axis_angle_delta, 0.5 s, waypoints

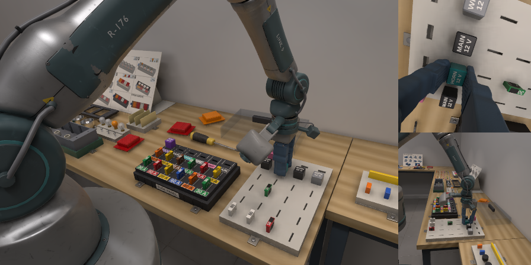R 462 -359 16, -2 1 -100, -93 37 2, 25. Base. Camera -175 -318 504, 84 24 -49, 23 -97 -9

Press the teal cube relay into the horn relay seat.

position: 0.0 0.2 1.7; rotation: -0.57 -0.79 -0.21 0.1; gripper: 0.0
base: 0.0 0.0 0.0
